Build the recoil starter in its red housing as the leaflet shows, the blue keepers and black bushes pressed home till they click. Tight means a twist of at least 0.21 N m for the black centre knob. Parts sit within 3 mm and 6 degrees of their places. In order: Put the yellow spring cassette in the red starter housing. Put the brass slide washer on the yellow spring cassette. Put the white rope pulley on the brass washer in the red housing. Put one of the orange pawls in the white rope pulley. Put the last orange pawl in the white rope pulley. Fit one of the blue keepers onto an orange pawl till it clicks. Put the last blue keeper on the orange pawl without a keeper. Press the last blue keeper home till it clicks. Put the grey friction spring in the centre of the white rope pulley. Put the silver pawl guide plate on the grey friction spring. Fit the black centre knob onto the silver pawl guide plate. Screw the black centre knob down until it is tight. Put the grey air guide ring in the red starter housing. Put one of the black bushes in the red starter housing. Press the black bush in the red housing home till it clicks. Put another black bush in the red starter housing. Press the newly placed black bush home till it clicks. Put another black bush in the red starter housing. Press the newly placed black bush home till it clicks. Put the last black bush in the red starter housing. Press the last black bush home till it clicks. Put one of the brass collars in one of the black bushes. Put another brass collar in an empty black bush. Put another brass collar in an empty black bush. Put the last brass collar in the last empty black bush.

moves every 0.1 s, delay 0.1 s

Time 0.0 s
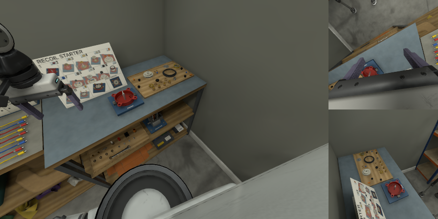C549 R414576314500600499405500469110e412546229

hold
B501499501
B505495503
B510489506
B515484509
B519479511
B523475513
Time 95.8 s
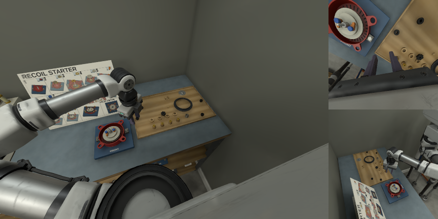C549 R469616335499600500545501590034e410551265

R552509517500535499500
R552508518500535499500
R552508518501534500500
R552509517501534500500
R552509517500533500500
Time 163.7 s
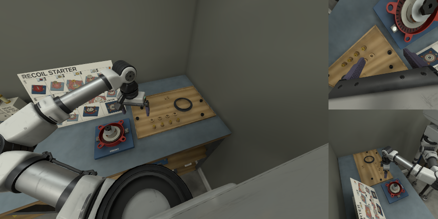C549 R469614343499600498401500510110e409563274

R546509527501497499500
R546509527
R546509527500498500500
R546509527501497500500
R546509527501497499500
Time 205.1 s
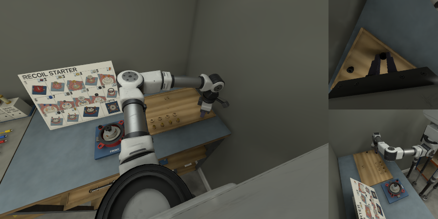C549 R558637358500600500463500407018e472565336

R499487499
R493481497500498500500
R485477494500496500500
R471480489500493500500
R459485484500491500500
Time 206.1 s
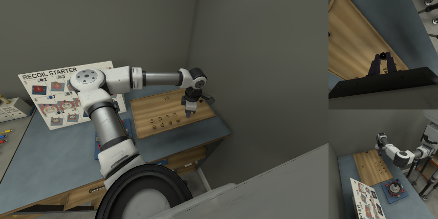C549 R530624347500600501486501401018e444554321

R450496481499484500500
R451496481499484500500
R450495480499483501500
R450495480500483501500
R451495481500483500500e472501446
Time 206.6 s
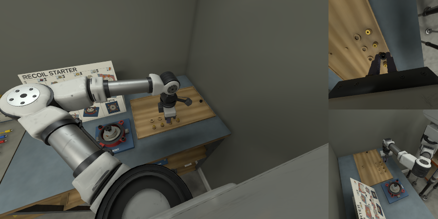C549 R503621337500600501517501401018e423551297

R451495481499483500500
R450495481499483500500
R450495480500483501500
R451495480500483501500
R451495481499484501500
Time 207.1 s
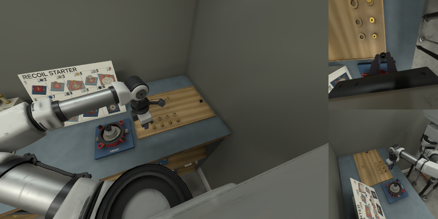C549 R476618326500600501548501412018e410551265

R451495481499484500500
R451495481500485500500
R450495481500486500500
R450497480500487501500
R452499481500488501500
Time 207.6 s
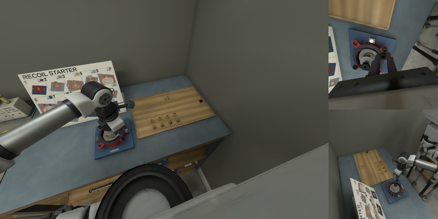C549 R449615316500600501571500430018e409552235

R456504483500490501500
R462510485499492500500
R475517490499495500500
R487520495500497501500
R495517498
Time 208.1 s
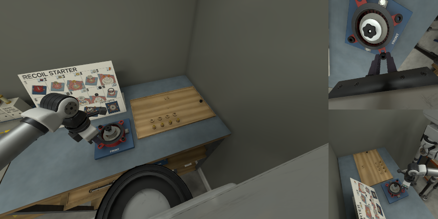C549 R428619307500600500582500443018e413556219

R499511500
hold
R501501500
hold
hold
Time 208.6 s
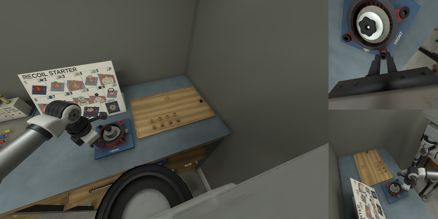C549 R427625307499600500583501444018e413558218

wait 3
R500502501
R501504501
R501505500
R501505500
R500506500
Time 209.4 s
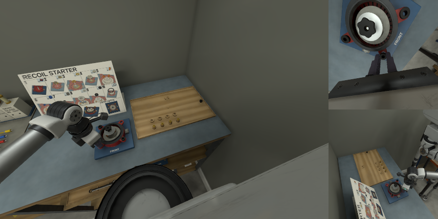C549 R427626307499600500583501444018e412559218

R500506500
hold
R500501500
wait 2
R500501500500499500510
R500501500500499500507
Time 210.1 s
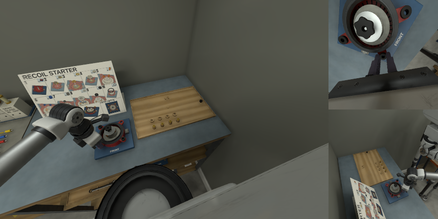C549 R427628307499600500583501444018e412560218

hold
hold
hold
hold
R500497500
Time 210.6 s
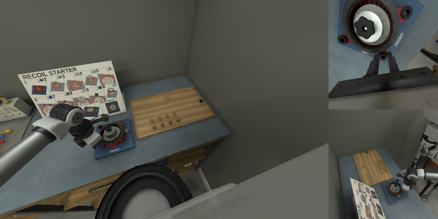C549 R427628307499600500583501444025e412560218

R500493500
R500492500500500500488
hold
hold
hold
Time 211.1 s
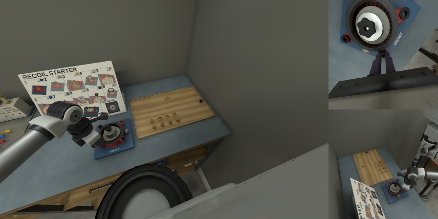C549 R427626307499600501583501444013e412558218

R500502500
R500505500
R500508500
R500510500
R500515500
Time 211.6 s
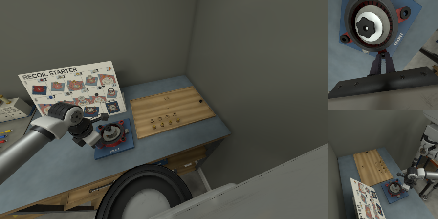C549 R427627307499600501583501444013e412559219

R500518500
R500520500
hold
R500516500
R500509500
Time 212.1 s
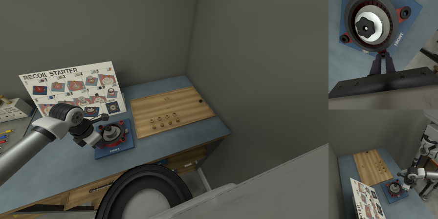C549 R427627308499600501583502444013e412560219

R500503500
R500499500
R500497500500500500512
R500497500
hold
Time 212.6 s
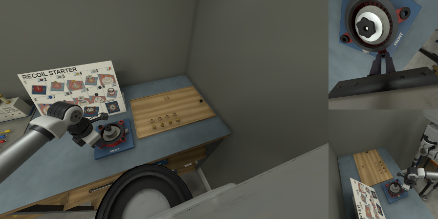C549 R427626307499600500583501444013e412559218

hold
hold
R500500500
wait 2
R500504501
R501508501500500500484
